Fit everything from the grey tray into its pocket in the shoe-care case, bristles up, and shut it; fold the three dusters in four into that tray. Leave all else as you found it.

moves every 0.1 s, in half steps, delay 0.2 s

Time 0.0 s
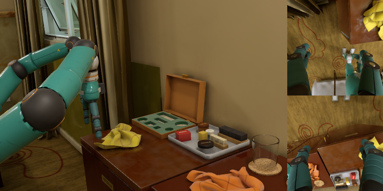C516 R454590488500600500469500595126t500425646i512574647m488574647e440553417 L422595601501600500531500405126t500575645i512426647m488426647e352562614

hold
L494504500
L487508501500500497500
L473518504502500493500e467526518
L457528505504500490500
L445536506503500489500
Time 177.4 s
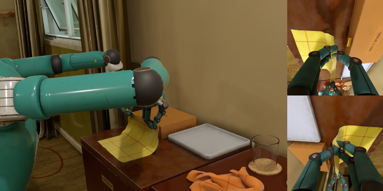C516 R502607530500595530415516449000t500502643i512508644m488497645e495550438 L476607573522597493585484550000t500501645i512499646m488494648e397558610

R501500499t500517490i500488495m500486493
Rt500511493i500492497m500491495
Rt500510495i500494498m500492496
hold
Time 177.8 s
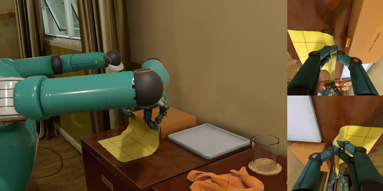C516 R503608531501595531415517449000t500502643i512508644m488498645e495551439 L477608573523597494585483550000t500501645i512499646m488494648e397559610

hold
R494500497 L496500499
R489500494500502497500i500493497 L490500496501500499500
R478500488501502496500 L480502491503502497500
R468502484501504496500 L471502487503502494500
R461504479503504494500 L464504482504502493500
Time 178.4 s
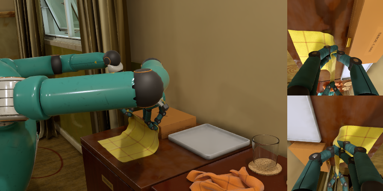C516 R502609530502595531415518450000t500502644i512508645m488499646e495550438 L477608573524597494585482550000t500501645i512499646m488494648e396559610

R459508478503504494500 L462508481504502493500
R459512478503502492500e498492477 L464512480504502493500
R461516479503502492500 L464516480507502493500
R461516479502502490500 L464516482507500493500
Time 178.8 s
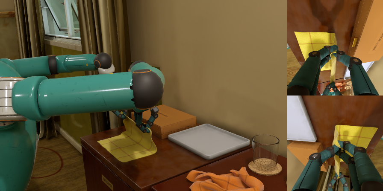C516 R495609526506594533415522453000t500502644i512508645m488499646e495550433 L470609569528596497585477548000t500501645i512499646m488493648e392559613

R462518481500502492500 L465518481506500494500
R466520482500500492500 L468520484506500494500
R471522484500500492500 L472520485506500494500
R475522485502500493500 L475520488504500493500
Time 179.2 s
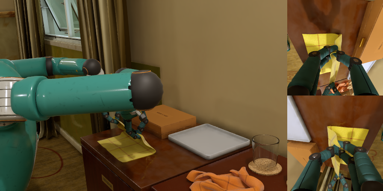C516 R487612523513593534416528454000t500502644i512508645m488499646e495550430 L463612566533594501584471546000t500501645i512499646m488493648e388561615

R478520488502502493500 L478520488504500493500
R478520488500502492500 L479520490506500494500
R478522488500500492500 L479522490504498496500
R480522488502500493500 L480522491504498496500
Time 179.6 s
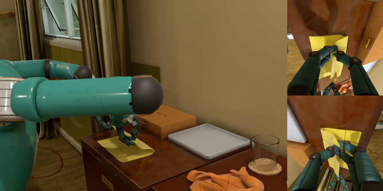C516 R481617519518592535417534455000t500502643i512508645m488499646e495553429 L457617563537593504582465545000t500501645i512499646m488493648e385564616

R483522491500502494500t500512493i500492496m500489494 L482522490504500496500
R485522490499502496500 L483520491
R486520491500500497500t500511494i500493497m500490495 L485520493501500496500
R487518493501500496500t500510494 L486518494
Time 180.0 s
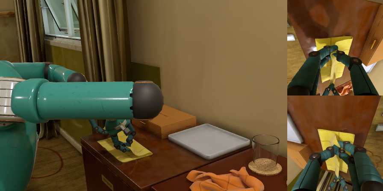C516 R476622517524590536419539456000t500502643i512508645m488499646e495556430 L452622560541591508580460544000t500501645i512499646m488493648e384567615

R487516493t500513492i500491496m500488493 L489516494501500499500
R490512496t500512493m500489494 L492512497501500499500e500502500
R494508497499500499500t500513492m500488493 L493508498
Rt500510494i500493497m500490495 L497504500
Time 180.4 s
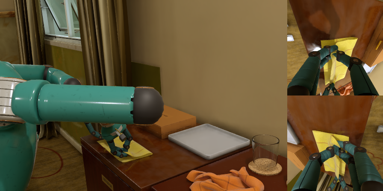C516 R473626515527589536420541457000t500502643i512508645m488499646e495560431 L450625558543590509579458544000t500501645i512499646m488493648e383571615

hold
Rt500511494i500492497m500489495
Rm500490495
Rm500489494
Rm500490495
Rt500510494i500493497 Lt500472480i500522487
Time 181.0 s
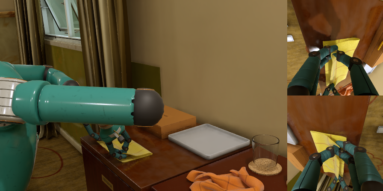C516 R473627515527589536420542456000t500502643i512508645m488499646e495561431 L449627558543590509579457544000t500501645i512499646m488493648e383571615

Rt500501498i500499499m500499498 Lt500484488i500511493m500516490
Rt500484502i500510501m500515501 Lt500507498i500491499m500497497
Rt500475502i500517501m500521500 Lt500522501i500480501m500483499
Rt500475503i500518502m500519501 Lt500523502i500479502m500480500
Rt500480501m500518501 Lt500527502i500474502m500483500
Rt500491500i500505500 Lt500512501i500488501m500492500
Ri500501500 Lt500504500i500495500m500498500
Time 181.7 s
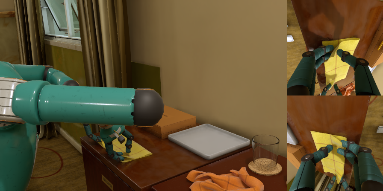C516 R473627515527589536420542456020t500481645i512522646m488515646e495561431 L449627558543590510579457544017t500517645i512485646m488481647e383571615

Rm500503500 Lt500498500
Lm500501500
Li500498501
hold
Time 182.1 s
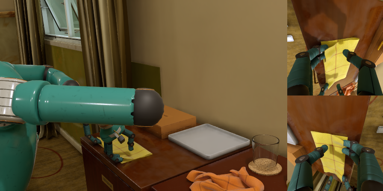C516 R473627515527589536420542456036t500472645i512526646m488526646e495561431 L449627558543590509579457544036t500528645i512475646m488473647e383571615

hold
R499500499t500495500i500505500m500505500 L496500499
R496500496 L494500497i500497501
R493498493500500503500 L490498496500500503500
R489496491498500507500t500499500i500504500 L485496493497500506500
R487492490497502508500 L482492493496502504500
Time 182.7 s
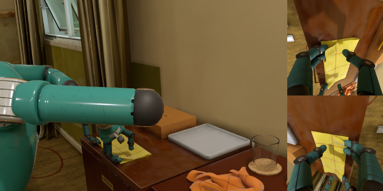C516 R472627514527589536420542456044t500468645i512529646m488530647e495561431 L448626558543590509579458544036t500527645i512475647m488474647e383571615

R486488491497504508500i500501500 L482486495496502504500i500499500
R487478496496510513500 L483478500493502504500i500501499
R492470497495516518500 L483470505490502501500
R494466503495520521500 L484468512487504498500
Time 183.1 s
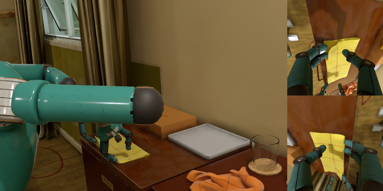C516 R469625512522592533417535457046t500468645i512532646m488531647e495559430 L444624557540592506581462544037t500527645i512473647m488474647e382569616

R497470508494524520500 L484470518486506497500
R500474517495528515500 L481476524484506498500
R501480521496530513500e504486533 L480482531483506497500
R502484523494530511500 L480484534483506494500
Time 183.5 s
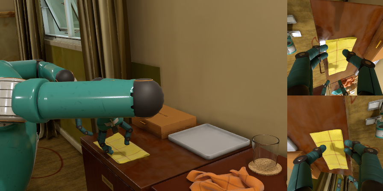C516 R468618513514595527407521471046t500468645i512531646m488531647e495555431 L441618559541591496582465545037t500527645i512474646m488474647e373563620

R501484524496532513500 L477484534483506494500
R502482526496532513500 L477484534482506495500
R504482524496532510500 L480486534482506495500
R504484524496532510500 L480486534483504494500
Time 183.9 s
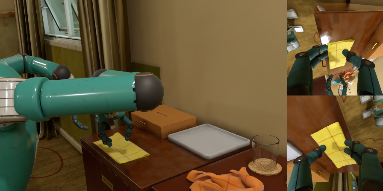C516 R468614518510597521401512493046t500468645i512531646m488531647e496553438 L436614566543589483583468545037t500527645i512474646m488474647e355556623

R502486526497532511500 L478486532483506494500
R504484524496532510500 L480484534482506495500
R502486523496532510500 L480486534482506495500
R501492524496532510500 L481488532483504494500
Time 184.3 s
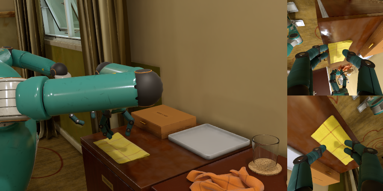C516 R469611523507599516401504517046t500468645i512531646m488531647e495552445 L431611573546584470584470546037t500527645i512474646m488474647e340547621

R502496523494532508500 L481490532483504494500
R502502523494532506500 L482490531483504497500
R501506524496532504500 L484492529483504497500
R501510524497534503500 L485492528482504495500
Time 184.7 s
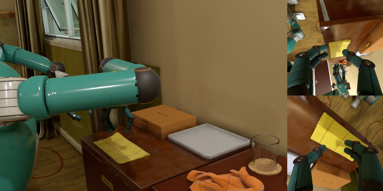C516 R469609528504599511407499537046t500468645i512531646m488531647e495552452 L428608579548578460584472547037t500527645i512474646m488474647e330539618

R501510524497534503500 L484492529482504495500
R500510523496532504500 L485492531483502497500
R501510521494532503500 L487494529485502495500
R502510523494534503500e491500531 L485494528485504495500
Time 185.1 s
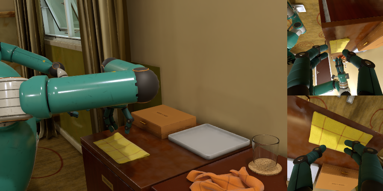C516 R470611533503600507419498559046t500468645i512531646m488531647e494553458 L424606585549571449584476548037t500527645i512474646m488474647e327536616

R501510524496534504500e491500528 L485494528483504497500
R501510524497532503500 L485492528483502497500
R501510521497528503500 L488494525485502495500
R503506514497520503500 L491496520489502497500
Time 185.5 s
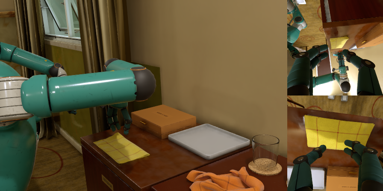C516 R470613538501600502439499579046t500468645i512531646m488531647e492554465 L421604592550562439585480550037t500527645i512474646m488474647e326535615

R501504507499514501500 L494498511
R500502503 L497498506497500500500
hold
hold
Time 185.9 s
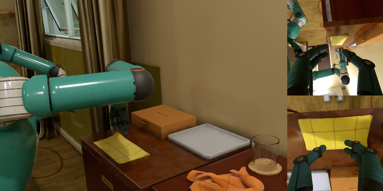C516 R470615541500600501450499587046t500468645i512531646m488531647e490555469 L419603595550557435585482550037t500527645i512474646m488474647e326536615

R497506500
R496512499
R493524498
R490530498499502499500
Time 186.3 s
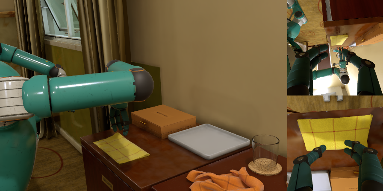C516 R470615541500600501450499587046t500468645i512531646m488531647e490555469 L419603596550556435585482550037t500527645i512474646m488474647e325536615

R489534497
R490532496
R494528497
R496522499
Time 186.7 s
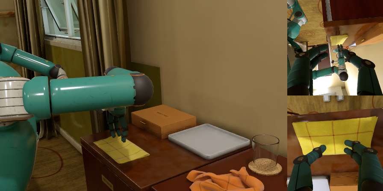C516 R468622540501600500451500587046t500468645i512531646m488531647e490559469 L419603596550556435585482550037t500527645i512474646m488474647e326536615

R497520500
R497518500
R500514500
R500510500
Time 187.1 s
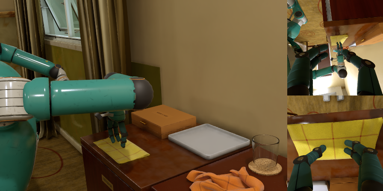C516 R467627540501600500451500587046t500468645i512531646m488531647e490562469 L419603595550556435585482550037t500527645i512474646m488474647e326536615

hold
hold
hold
R500502500
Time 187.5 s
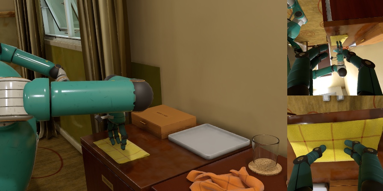C516 R467628540501600500451500587046t500468645i512531646m488531647e489563469 L419603595550556435585482550037t500527645i512474646m488474647e326536615

R500504500
R500506500
R500506500
R500506500
R500506500
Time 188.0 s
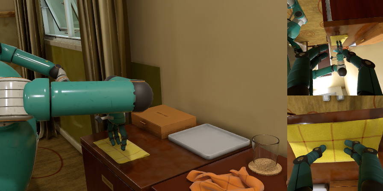C516 R467629540501600500451500587046t500468645i512531646m488531647e489564469 L419603596550556435585482550037t500527645i512474646m488474647e326536615

R500508500
R501508499499500501500
Ri500500501
Rm500501501
hold
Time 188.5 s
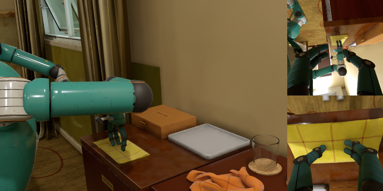C516 R467630540500600500451500587046t500468645i512531646m488530646e489564469 L419603595550556435585482550037t500527645i512474646m488474647e326536615

hold
Rt500505500i500495500m500495500
R500506497
hold
R501506499t500505500i500495500m500495500
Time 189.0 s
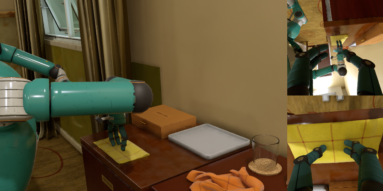C516 R467630540500600500451500587042t500470645i512530647m488529647e489564469 L419603595550556435585482550037t500527645i512474646m488474647e326536615

Rt500505500i500495500m500495500
hold
Rt500505500i500495500m500495500
Rt500505500
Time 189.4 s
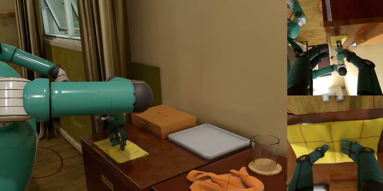C516 R467630540500600500451500587033t500475645i512525646m488524646e489564469 L419603595550556435585482550037t500527645i512474646m488474647e326536615

Ri500495500m500496500
Rt500505500i500495500m500495500
Rt500505500i500495500
Rt500505500i500495500m500495500
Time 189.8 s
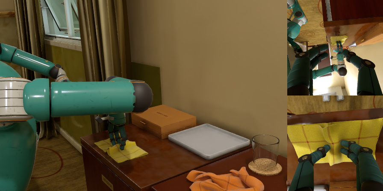C516 R467630540500600500451500587025t500479645i512521646m488521646e489564469 L419603595550556435585482550037t500527645i512474646m488474647e326536615

Rt500505500i500495500m500495500
Rt500505500i500495500m500495500
Rt500505500i500495500m500495500
Rt500505500i500495500m500495500
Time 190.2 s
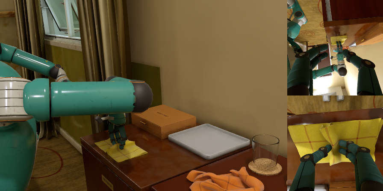C516 R467630540500600500451500587015t500484645i512517647m488516647e489564469 L419603595550556435585482550037t500527645i512474646m488474647e326536615

Rt500504500i500495500m500495500
Rt500505500i500495500m500495500
R500506497t500505500i500495500m500494500
Rt500501500i500494500m500499500
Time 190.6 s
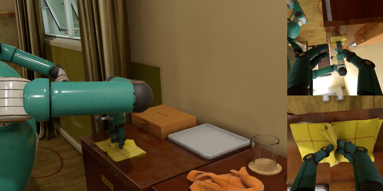C516 R467630540500600500451500587007t500488646i512512647m488512647e489564469 L419603595550556435585482550037t500527645i512474646m488474647e325536615

Rt500500499i500494499m500499499
Rt500500499i500493499
R501506499i500493499
Rt500506498i500495498m500495499
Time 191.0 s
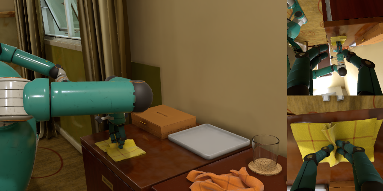C516 R466629540500600500451500587004t500489646i512509648m488512647e489564469 L419603595550556435585482550037t500527645i512474646m488474647e326536615

Rt500518491i500487493m500487494
R500506497t500528484i500480488m500479489
Rt500529482i500477487m500478488
R500506500t500527483
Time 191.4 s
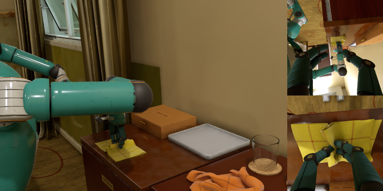C516 R467630540500600500451500587000t500492644i512505646m488507645e489564469 L419603595550556435585482550037t500527645i512474646m488474647e326536615

Rm500481490
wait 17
R501500501
R501498501
R501492501
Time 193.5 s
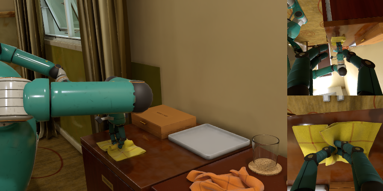C516 R466630540500600500451500587000t500493644i512505646m488506644e489564469 L419603595550556435585482550037t500527645i512474646m488474647e326536615

R501484499
R500478500
R500478500
R500478500
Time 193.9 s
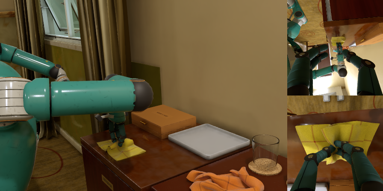C516 R467628540500600500451500587000t500493644i512505646m488505644e489563469 L419603596550556435585482550037t500527645i512474646m488474647e325536615

R500478500
R500478500
R500480500
R500484500
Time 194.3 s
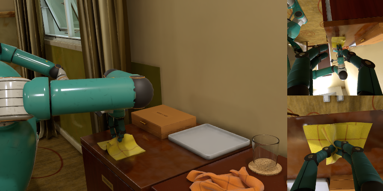C516 R467622540500600500451500587000t500493644i512505646m488505644e490561469 L419603596550556435585482550037t500527645i512474646m488474647e325536615

R500488500
hold
R500498500
hold
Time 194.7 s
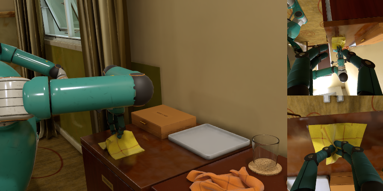C516 R467619540500600500451500587000t500493644i512505646m488505644e490559469 L419603596550556435585482550037t500527645i512474646m488474647e325536615

hold
R499502501 L500502500499496501500t500502500i500498500m500498500
R499506501 L499504501494492503500
R499512504 L497508503491484506500
R497514506 L499512504486478508500
R496516507 L499514504484474510500
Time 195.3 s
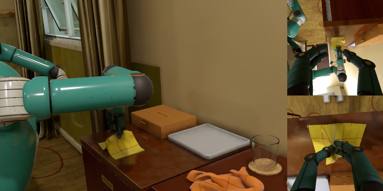C516 R466619540500600500451500587000t500493644i512505646m488505644e490559469 L419603596551556435584483552038t500528645i512473646m488473647e325536615

R496518507 L499514504483472511500
R494516508 L499514504481474512500
R493512513 L499516504480476511500
R491508517 L500518506477476511500
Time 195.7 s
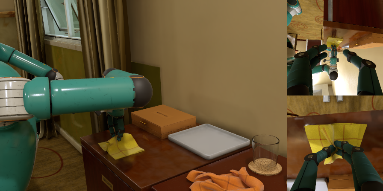C516 R466623541500600500451500587000t500493644i512505646m488505644e489561471 L419606597560553439573496568040t500529645i512472646m488472647e324535614

R488506520 L501518504476478512500
R488504520 L501518504476480512500
R488502520 L500518506476480512500
R490502521 L500518506476480512500
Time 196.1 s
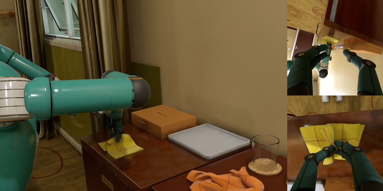C516 R464625545500600500451500587000t500493644i512505646m488505644e487562474 L419610598566548442559515579040t500529645i512472646m488472647e324536615

R488502522 L501518504476478512500
R488504522 L501520504476478512500
R488504522 L500520506476480512500
R488502522 L500518506474480511500
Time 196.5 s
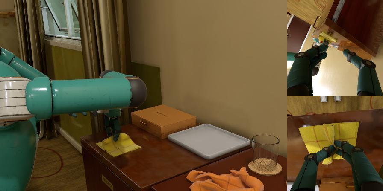C516 R461626549500600499451500587000t500493644i512505646m488505644e485563479 L419613599570544444545535583040t500529645i512472646m488472647e324539616

R487502521 L501516504474480511500
R488502522 L503516503474480514500
R488502522 L501516501473482512500
R488500522 L501516501473482512500
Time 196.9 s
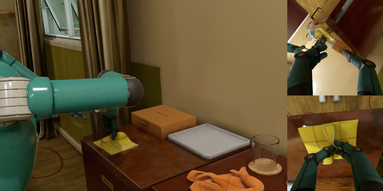C516 R459626554500600499451501587000t500493644i512505646m488505644e482563483 L420617600575540447528553580040t500529645i512472646m488472647e324542616

R485502522e485494522 L503514500473484512500
R487502524 L503512500473484512500
R487500524 L503514500472484511500
R487500524 L503514500472484511500
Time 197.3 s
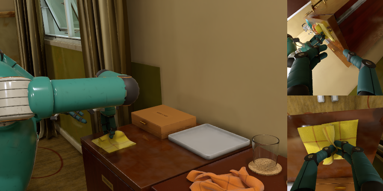C516 R456626559500600499451500587000t500493644i512505646m488505644e479563488 L420620600578536449513571570040t500529645i512472646m488472647e325545617

R487500524 L504514499473484512500
R487502524 L504512499473484512500
R488502522 L504512499473484512500
R488500522 L503512500473484512500
